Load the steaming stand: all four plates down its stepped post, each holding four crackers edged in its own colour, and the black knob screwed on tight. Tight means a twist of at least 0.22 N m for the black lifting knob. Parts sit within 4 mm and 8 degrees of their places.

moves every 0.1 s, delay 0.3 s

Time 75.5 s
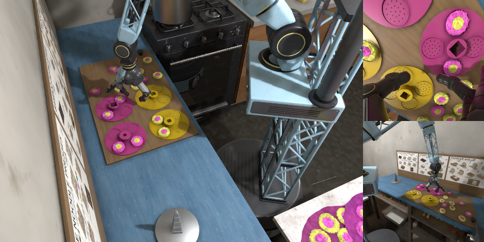C548 R433724492498600501411498546056t500459664i530624657m500538666r470625656e490555482

R470503537500503501500
R474504533500503501500
R481504522
R488505515
R495503507
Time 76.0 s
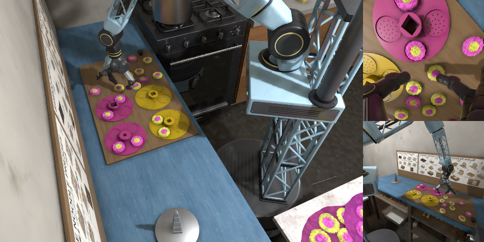C548 R416725513499600501415498553056t500459664i530624657m500538666r470625656e484565492

hold
hold
hold
hold
R500504499
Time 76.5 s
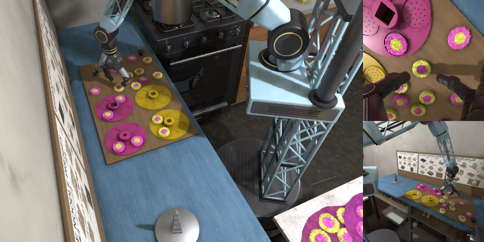C548 R412727519498600501416498554056t500459664i530624657m500538666r470625656e483568494

R501509498
R501515498
R501517499
R500516499
R500512500
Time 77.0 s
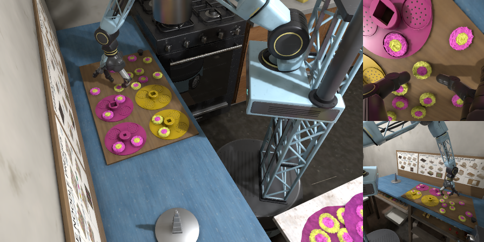C548 R412730518498600501416498554056t500459664i530624657m500538666r470625656e481570494

R500506500
R501503500
hold
hold
R500505500t500503495m500497495
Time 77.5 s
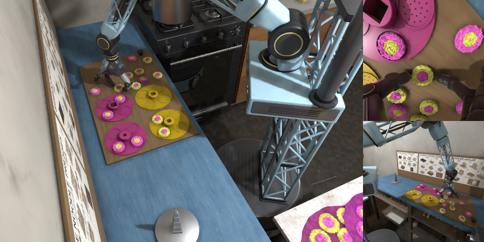C548 R412735518498600501416498554055t500460663i530624657m500538666r470625656e480573495

R500507500t500505495m500495494
R500508500
R500507500m500496498
Rt500498504i500498502m500498500r500497502
Ri500494505r500494505
R501503500t500499505i500493506r500494505
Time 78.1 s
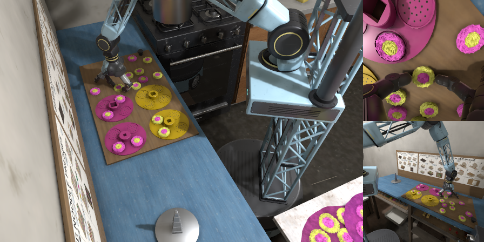C548 R412736518498600501416498554048t500463657i530624657m500535661r470625656e479575495

R501502500t500501502i500493506m500497499r500495504
R501497500i500494504r500495504
R501490500r500495504e505492500
R506478499501501500500e511482498
R514470496501503500500t500502498i500499501r500497502e515473494
